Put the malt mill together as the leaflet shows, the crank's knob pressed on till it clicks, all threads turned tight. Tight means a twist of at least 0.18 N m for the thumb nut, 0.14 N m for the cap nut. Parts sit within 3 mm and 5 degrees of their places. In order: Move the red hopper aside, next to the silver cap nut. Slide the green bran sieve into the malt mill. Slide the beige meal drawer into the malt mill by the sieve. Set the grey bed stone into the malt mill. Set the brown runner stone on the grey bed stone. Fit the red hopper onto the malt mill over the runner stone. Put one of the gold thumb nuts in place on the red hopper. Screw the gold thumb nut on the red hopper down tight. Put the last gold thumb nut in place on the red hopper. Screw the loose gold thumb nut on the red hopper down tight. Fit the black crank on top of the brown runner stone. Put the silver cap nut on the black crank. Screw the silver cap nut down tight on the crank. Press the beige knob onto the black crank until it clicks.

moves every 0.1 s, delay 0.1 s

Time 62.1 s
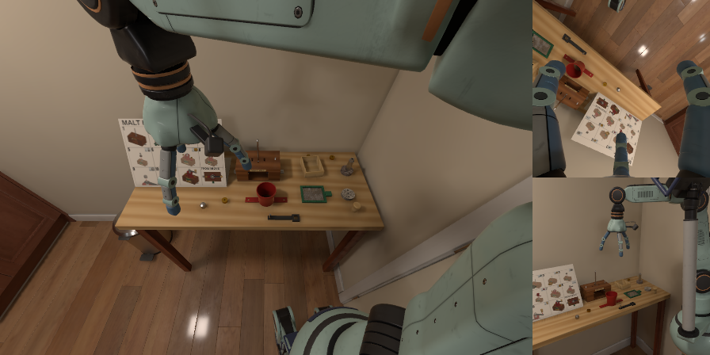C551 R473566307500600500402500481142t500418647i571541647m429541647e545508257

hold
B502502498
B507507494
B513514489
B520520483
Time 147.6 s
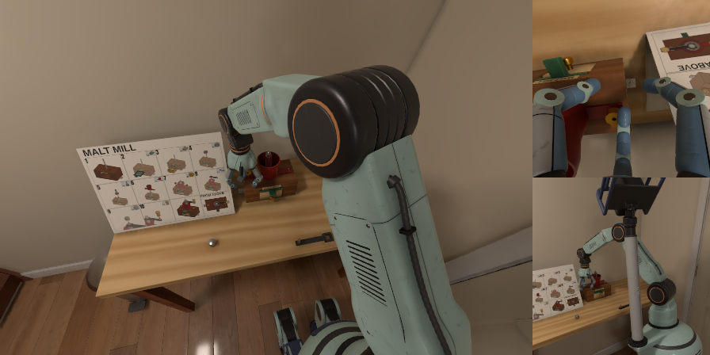C551 R484638359500600501411499545049t500462647i533519647m486516641e525532295

Rm474506505
Rm480499502
Rm494494500
Rm504492499
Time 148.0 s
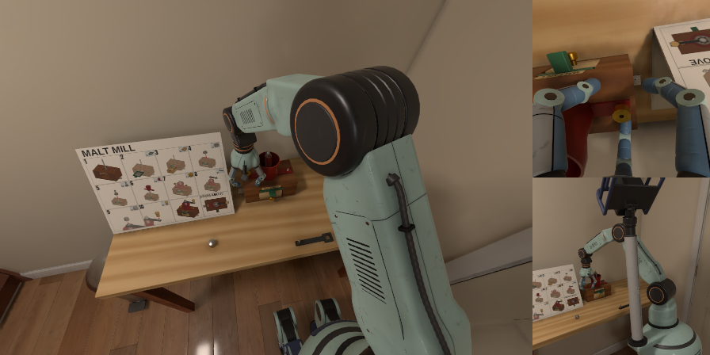C551 R486638360500600500410500545067t500462647i533519647m462528648e526533295

R500500500m507493499
R503500499
R508500497m505496499
R510500494m506495499
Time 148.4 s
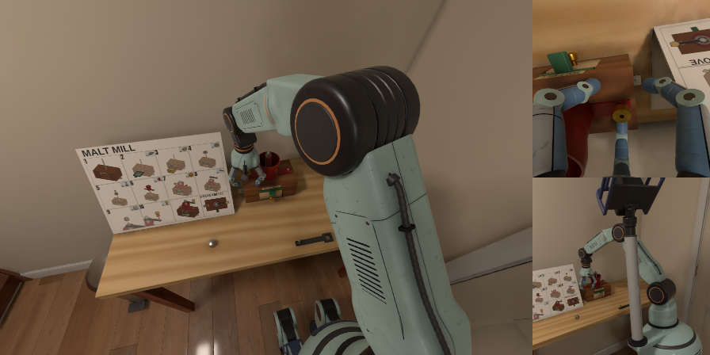C551 R487638360500600501411500545065t500462647i533519647m463523647e527532295

R508500490m507494499
R504500487m508494499
R499500486m509495499
R494500488m511497498
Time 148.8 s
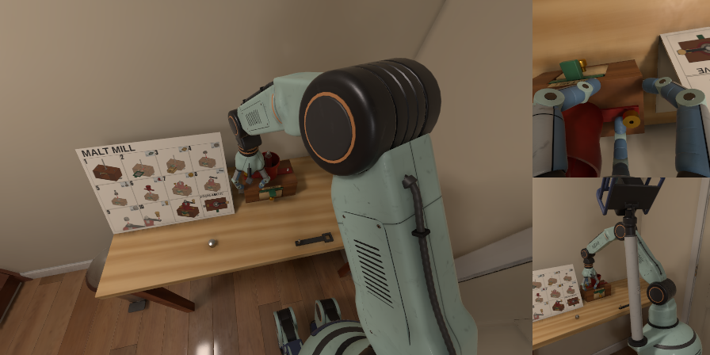C551 R490638356500600501411499545063t500462647i533519647m462518647e528529292

R490500491m509499498
R487500495m508501499
R485501500m505504500
R487502506m501508501
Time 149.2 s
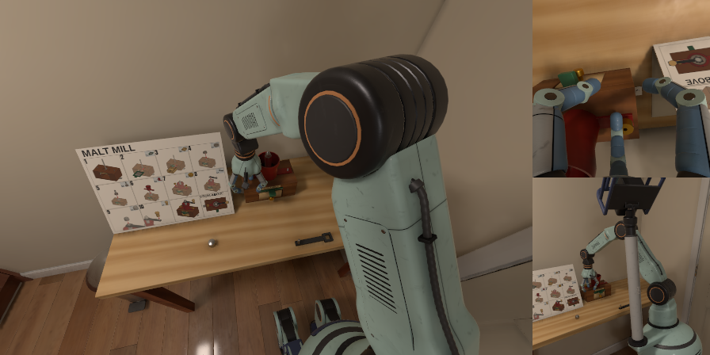C551 R486638353500600501411500546055t500462647i533519647m471508644e526529292

R490502510m498511503
R494502513m493514504
R499502515m489516504
R505502513m485512504
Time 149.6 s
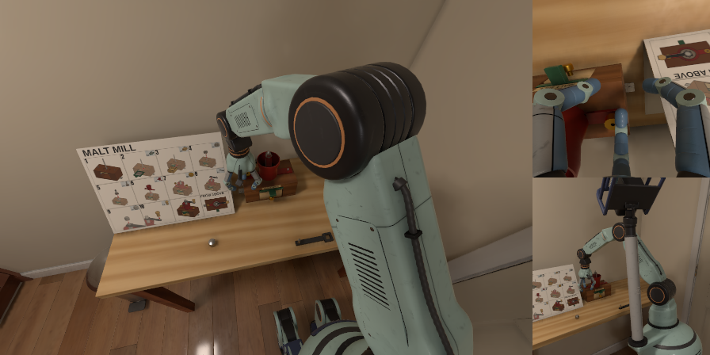C551 R483638357500600501411499545053t500462647i533519647m479517644e525532294

R510502509m487510503
R512500505m489502501
R512500500m493498500
R511500495m496496500
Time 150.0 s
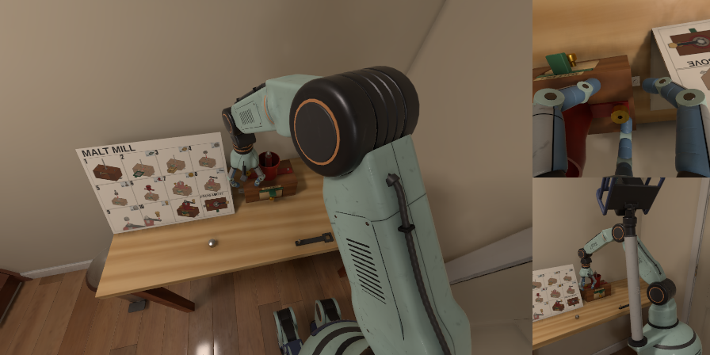C551 R487638360500600500411500545066t500462647i533519647m464528648e527532295

R508500491m502496500
R504500488m505493499
R499500487m507492499
R495500487m511490498
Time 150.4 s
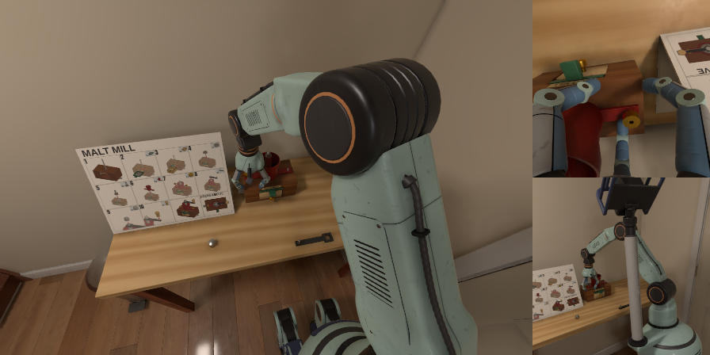C551 R490638356500600501411499545070t500462647i533519647m455527648e528529292

R491500489m516490498
R487500494m518493498
R485500500m515500498
R486501505m511505499
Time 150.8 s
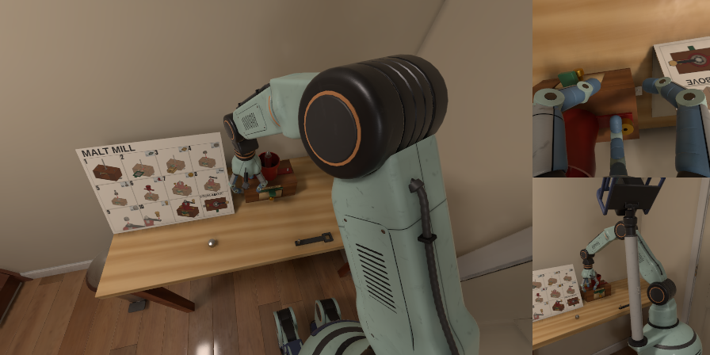C551 R486638353500600501411500546058t500462647i533519647m467509645e526529292

R490501510m505508501
R495502512m499508502
R500502514m494509503
R505502512m490509504
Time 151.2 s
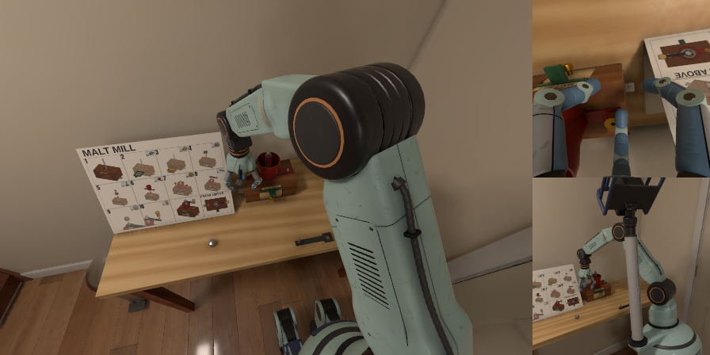C551 R483638357500600501411500545052t500462647i533519647m480515643e525532294

R509502510m486508504
R512501506m486506503
R514500500m487501502
R513500495m490496501
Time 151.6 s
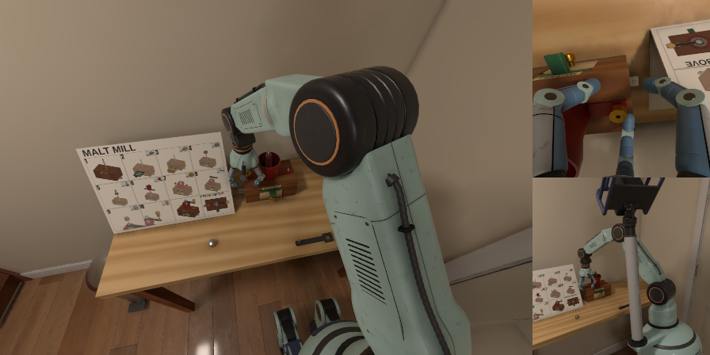C551 R487638360500600501410499544064t500462647i533519647m470530647e527532295

R510500491m495492500
R506501491m500489500
R503500494m505488499
Rm508486499
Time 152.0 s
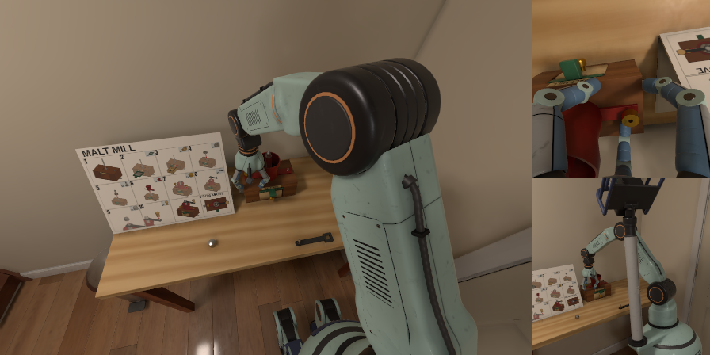C551 R490638357500600501411499545069t500462647i533519647m457527648e528530293

Rm510487498
Rm509492498
Rm506498499
Rm502504501
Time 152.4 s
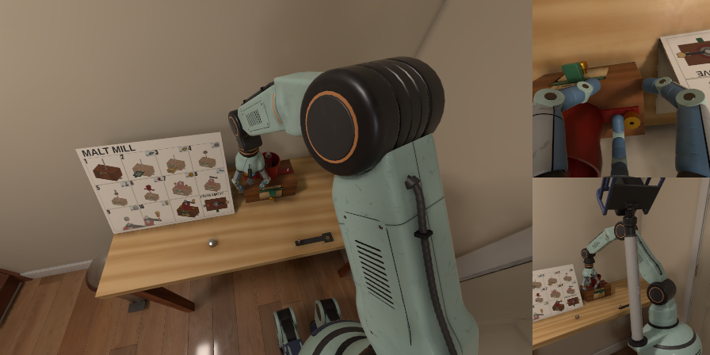C551 R490638357500600500411500545060t500462647i533519647m465514646e528529293

R503500499m499504501
R506499499t500507500i495497500m506501501
R504494499t500513500i489494500m511497500
R500490501500502500500i489494500m510496500
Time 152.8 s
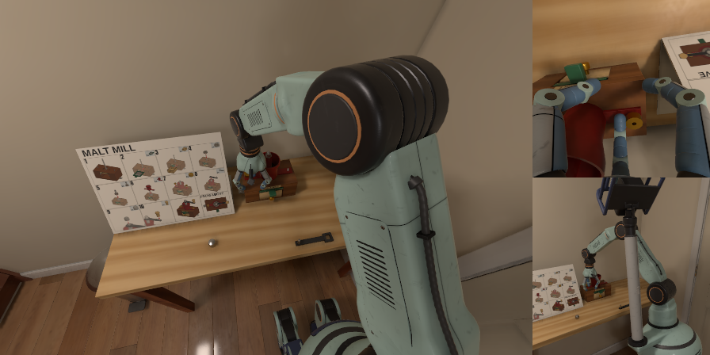C551 R492638356500600500411500545054t500466647i531518647m470516647e529528292

R494491510500511500500t500504499i495497499m505498499
R489494519500519500500t500502500i497498500m503499500
R487499523500517500500t500504499i496498499m504498499
R487502521500510500500t500500501i500500501m499500500
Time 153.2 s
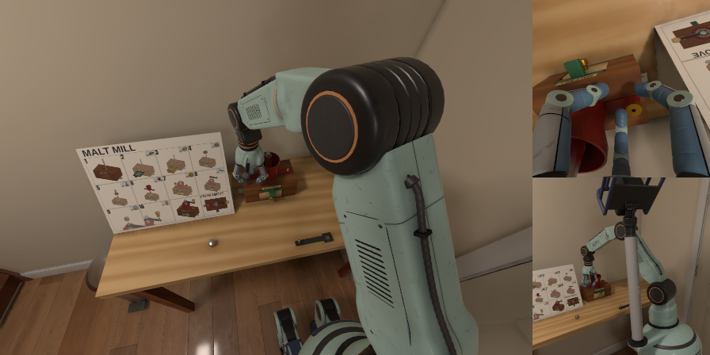C551 R489634362500600500420500561036t500474647i523513647m478513646e527532296

R492505513500498500500t500499500i500499500m500500501
R497507505500488500500t500499500i501500500
R500507500500485500500
R500507500501488500500
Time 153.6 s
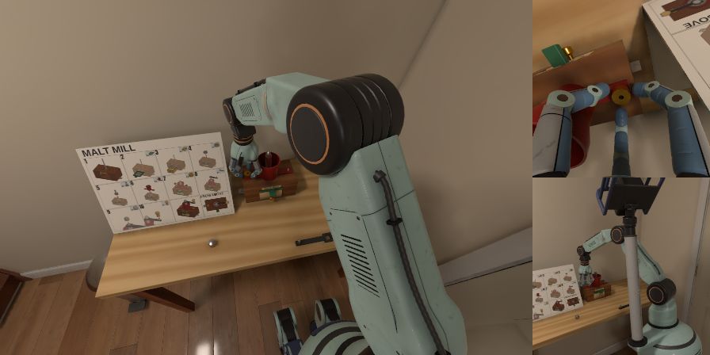C551 R486637367500600500417500556035t500474647i522512647m478513647e525536299

R500504500501493500500
Rm500500499
hold
hold
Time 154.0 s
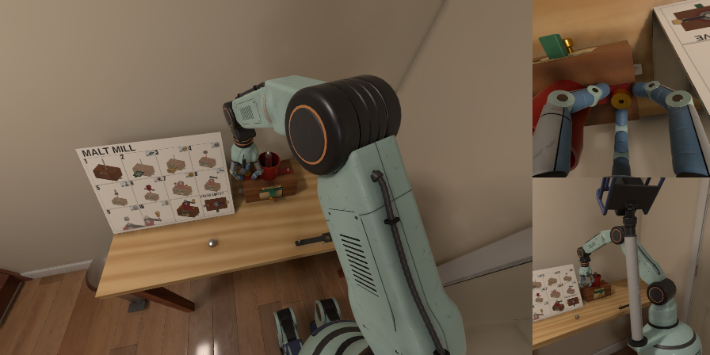C551 R486638366500600501412500548035t500475647i522513646m478513646e525536299

hold
R501500501t500506500i495497500m504497500
Rt500502499i497499499m503498499
Rt500510496i487493494m513492494
Rt500519491i477487486m523487487
Rt500523488i472484481m527484482
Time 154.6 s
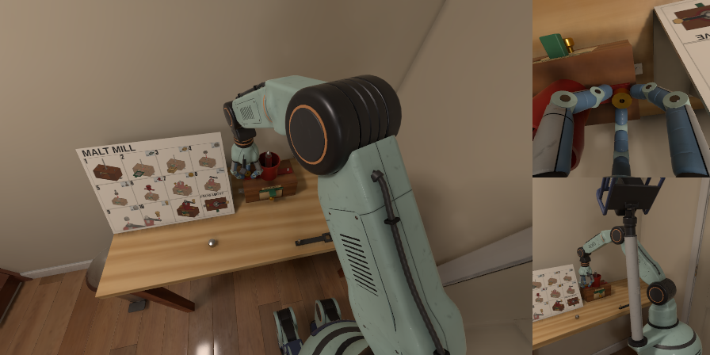C551 R486638367500600501412500548021t500481644i516509644m485509644e525536299

Rt500518491i476486485m522488486
R500500500500501500500t500513494i481490490m516491491
R500500500500508500500
R500501500500515500500
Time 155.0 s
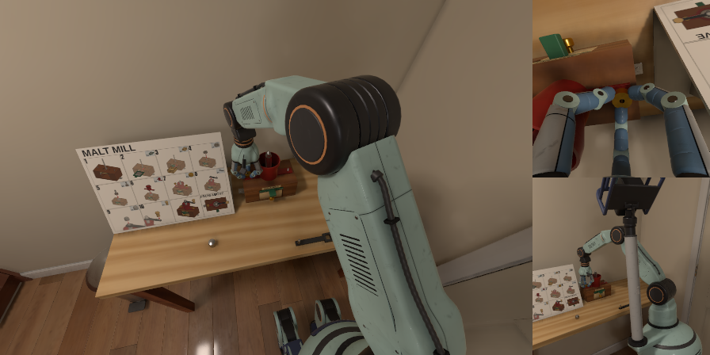C551 R486638367501600501415500553019t500482645i516509645m486508644e525536299

R500501500500518500500i480490489
R500501500500518500500t500514493i478490488m518489490
R500501500500517500500t500517491i476489485m520487487
R500501500500514500500t500514493i478491488m517488489
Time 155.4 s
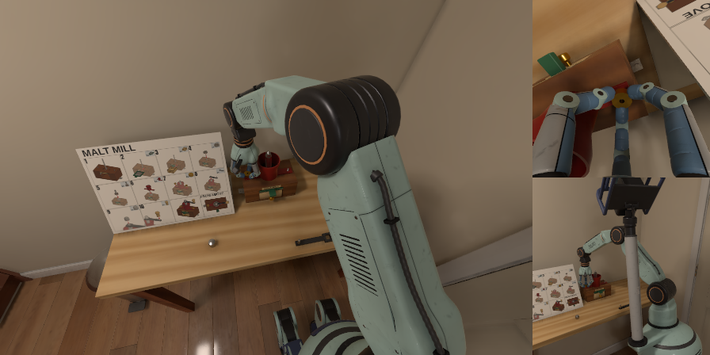C551 R486638367501600501429500571019t500482645i517507645m486509644e525536299

R500501500500508500500t500517491i475491485m519486486
Rt500519490i472490483m522484484
Rt500520489i471489481m523483483
hold
R500501500500502500500i471490481
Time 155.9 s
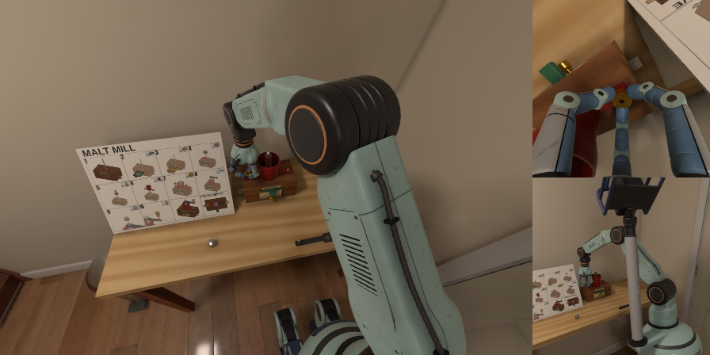C551 R486638367501600501437500578018t500483644i517507644m487509644e525536299

R500501500500508500500i470490481
R500501500500514500500
R500501500500517500500
R500501501500516500500
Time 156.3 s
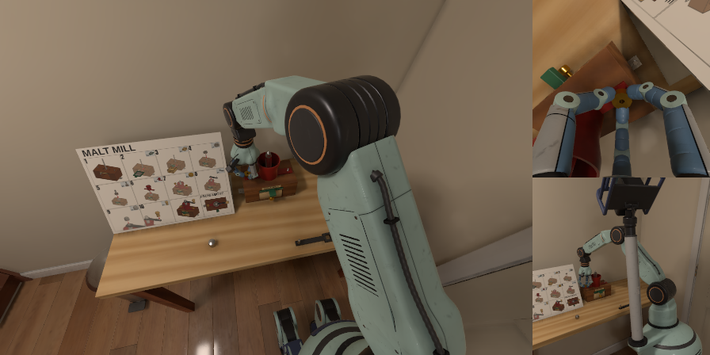C551 R486638367501600501446500584018t500483644i517507644m487510644e525536299

R500501501500510500500i470492481m522482482
hold
hold
Rt500515492i478491487m518486488
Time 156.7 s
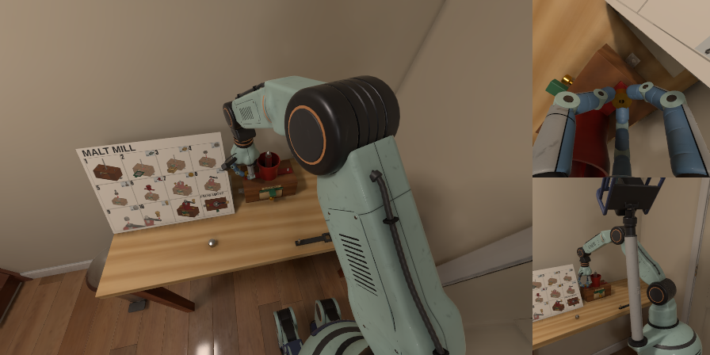C551 R486638367501600500459500591018t500483645i517506644m487510644e525537299

Rt500505498i491498497m506495497
R500500500t500499500i501501500m499500500
Rt500497500i502502500m497501500
Rt500496500i503503500m496502500
Rt500493501i505505501m492503501
Rt500493501i505506501m492503502
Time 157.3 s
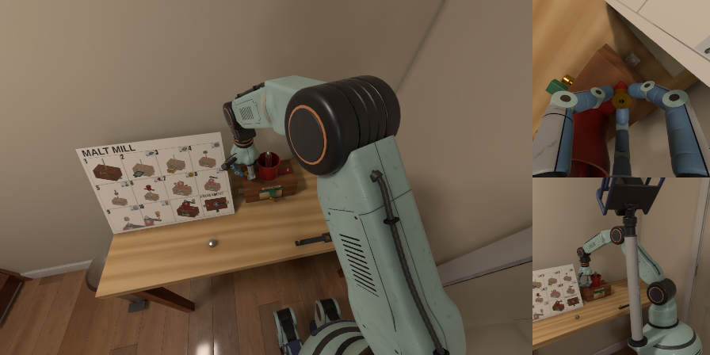C551 R486638367501600500459500591026t500479645i520509645m483512644e525536299

Rt500495501i503504501
R500500501500497500500
R501500501500482500500i501501501
R502499500500466500500t500499501
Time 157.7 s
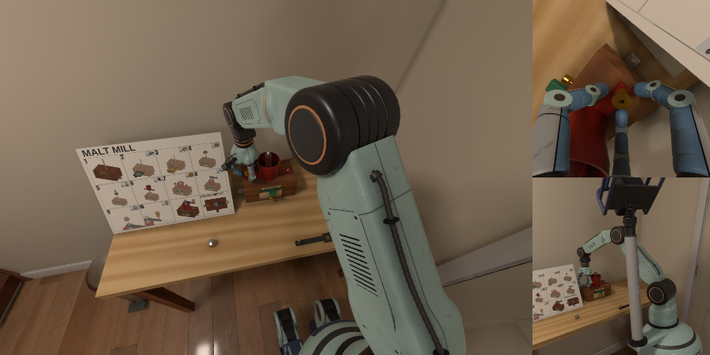C551 R486638367501600500454500589039t500473646i524513646m476514646e525537299

R501499500500459500500t500503499i496498499m504497499
R499500500500460500500t500504500i496498500m503498500
R498500500500475500500t500511500i490495500m509495500
R499500500500491500500t500508501i493496501m506496501
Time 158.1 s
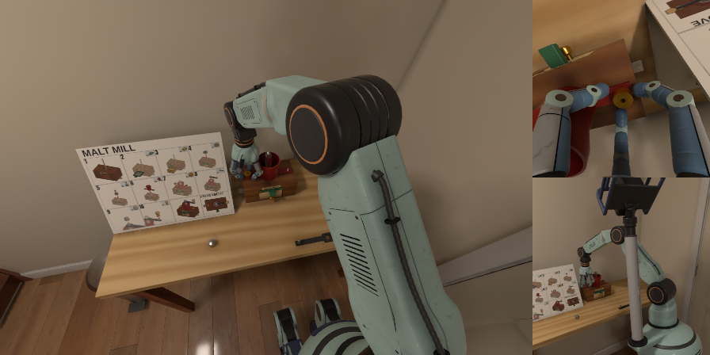C551 R486638367500600501414500551032t500476646i521512646m479512646e525536299

Rt500507497i489494495m510494496
Rt500514492i480488487m519489488
hold
R501499500500502500500t500516492i479487486m520488487
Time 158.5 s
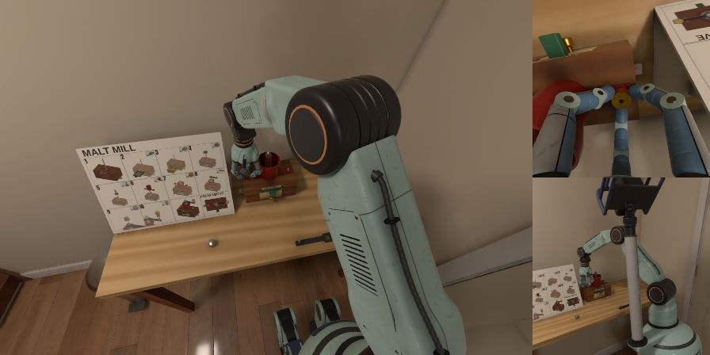C551 R486638367500600501412500548019t500482645i516509645m485509645e525536299

R501499500500508500500t500518490i476485483m523487485
R501500500500515500500t500521488i473483480m525485482
R501500500500519500500
R500500499500519500500i472485480m523483482
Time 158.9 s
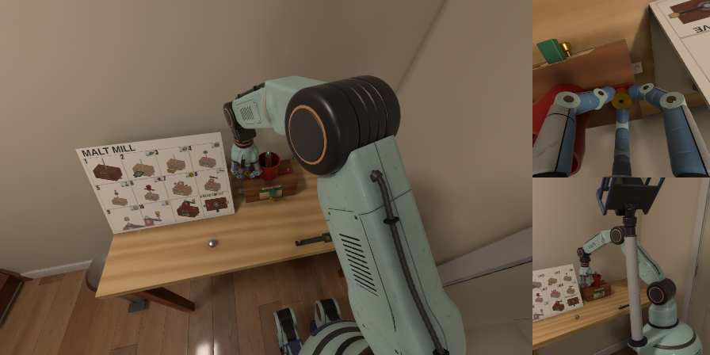C551 R486639367500600501421500561018t500483645i517508645m488510644e525537299

R500499499500517500500i471486480m522481483
R500499499500514500500
R500500499500508500500i470488480m520480483
R500500499500503500500
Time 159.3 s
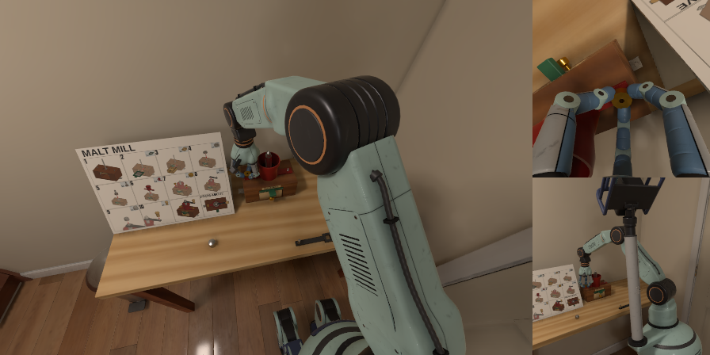C551 R486639367501600501436500577018t500483645i517507645m489511644e525537299

hold
Ri469489480m519479483
R500499499500502500500
R500499499500508500500
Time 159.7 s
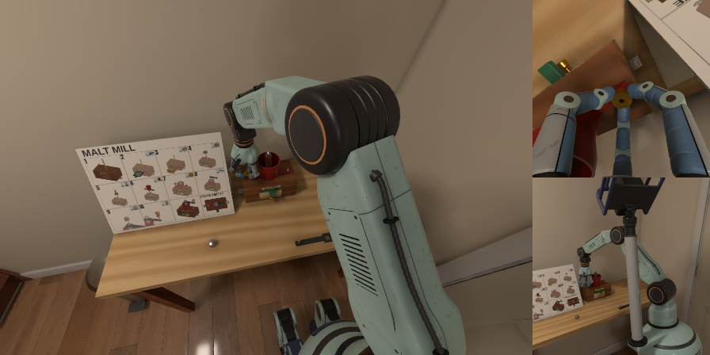C551 R486639367501600501437500578018t500483645i517507645m489511644e525537299

R500500499500514500500
R500500499500517500500t501520488m519478482
R499499499500517500500
R499499499500511500500t501520488i468490479
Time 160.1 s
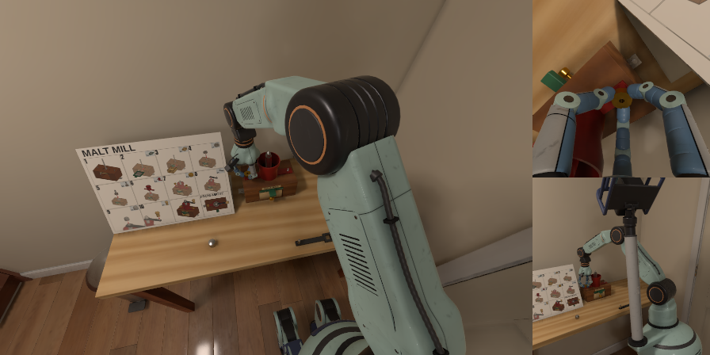C551 R486639367501600500454500589018t500483645i518506645m488510644e525537299

hold
Rt501520489i467491480m520483484
hold
Rt501515492i474492485m517489489
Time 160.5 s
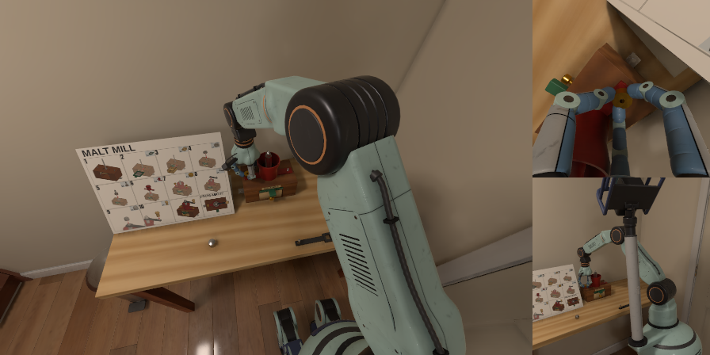C551 R486639367501600500459500591017t500483644i517507645m486504644e525537299

Rt500505498i491497496m506496497
Rt500499500i501500500m499500500
Rt500497500i502501500m497501500
Rt500495500i503503500m496502500
Rt500492501i505506501m493506501
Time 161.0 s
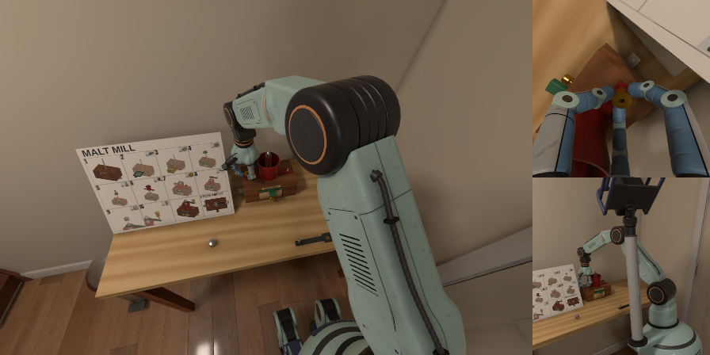C551 R486638367501600500459500591023t500480645i520507646m483506645e525536299

Rt500492501m493507501
Rt500495501m495506501
R501500500500497500500i501502500m498503501
R502500500500482500500
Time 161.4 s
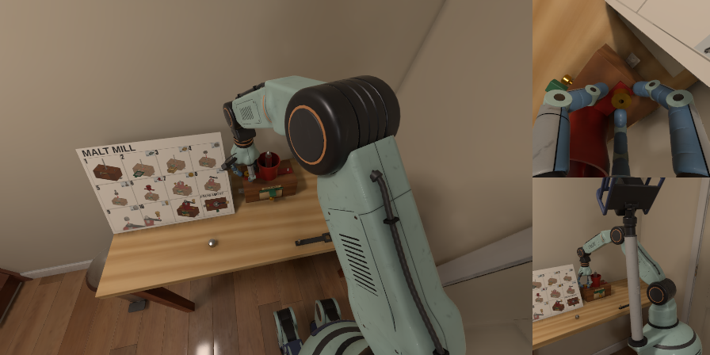C551 R486638367501600500459500591039t500472646i524513647m476513646e525536299

R502499501500466500500i499501500m499501501
R500499500500458500500t500503499i494497498m504498499
R498500499500460500500t500504500i496498500m504498500
R498500500500475500500t500511500i491495500m510494500
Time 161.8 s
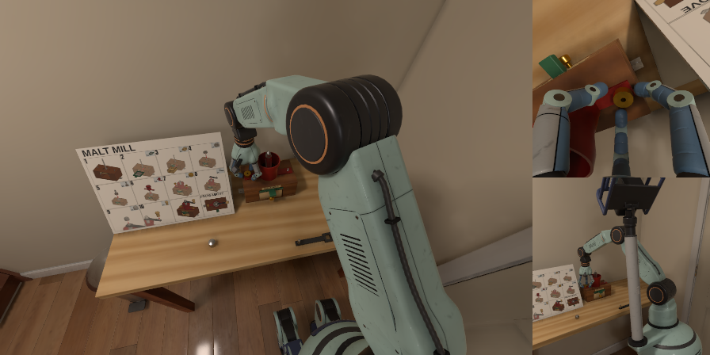C551 R486638367500600501420500560035t500473646i521512646m477513646e525536299

Rt500510501i493496501
R500500500500499500500t500504500i496498500m504498500
Rm502499499
Rt500510495i486492492m512493493
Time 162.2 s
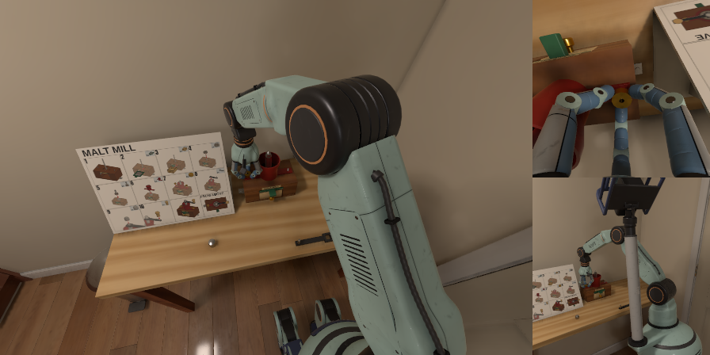C551 R486638367500600501412500548023t500480647i517510647m484509647e525536299

Rt500518491i477486485m522488486
Rt500520489i474485483m524486484
R500500500500501500500t500514493i481489489m517490490
R500500500500508500500t500513494m516491491
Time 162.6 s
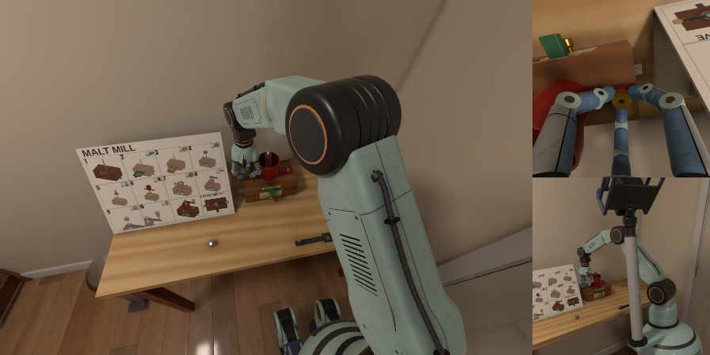C551 R486638367500600501412500548019t500482646i516509646m485508645e525536299

R500500500500515500500m517491490
R500501500500519500500m517490490
R500501500500519500500
R500500500500517500500t500514493i478492488m516487490
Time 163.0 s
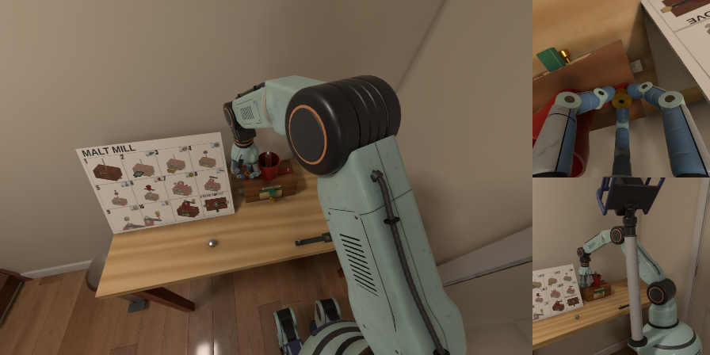C551 R486638367500600501427500569019t500483646i517506646m487511645e525536299

R500500500500514500500t500516492i475493486m518484488
R500500500500508500500t500518491i472493484m519482486
R500500500500503500500t500519490i470493483m519481485
Ri470494483m518480485
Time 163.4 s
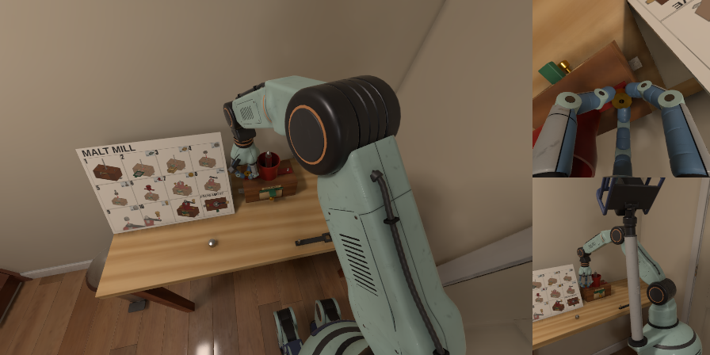C551 R486638367500600500437500578018t500483645i518504646m488511645e525536299

Rt500518490i470495483
R500500500500502500500i471496484m517479485
R500500500500508500500
R500500500500514500500i470497484
R500500500500517500500i469498484m516478485
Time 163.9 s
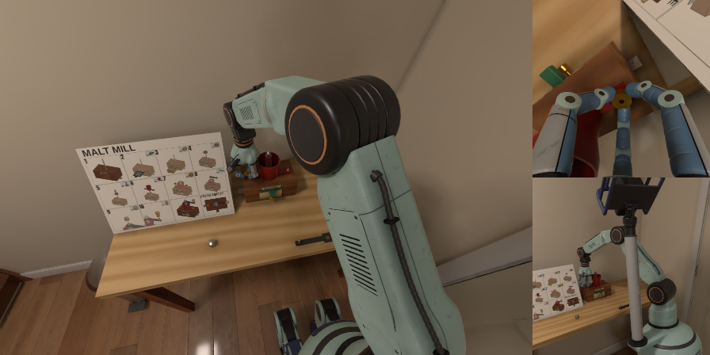C551 R486638367500600500445500584018t500483645i518504646m488512645e525536299

R500500501500517500500
R501500501500511500500t501518490i469499483m515476485
hold
Rt501519490i470496483m514475485
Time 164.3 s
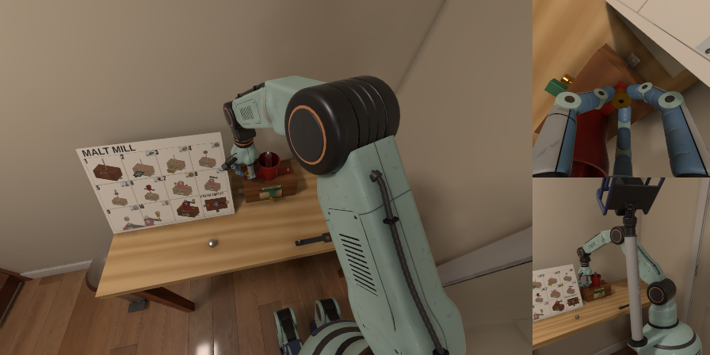C551 R486638367500600500459500591018t500482646i514511645m489512645e525537299

Rt501519490i473490484m514474485
Rt501515492i480491488m514482488
Rt500505498i493497497m504494497
R501499499500498500500t500499500i501501500m499501500
R502499500500483500500t500497500i502502500m497501500
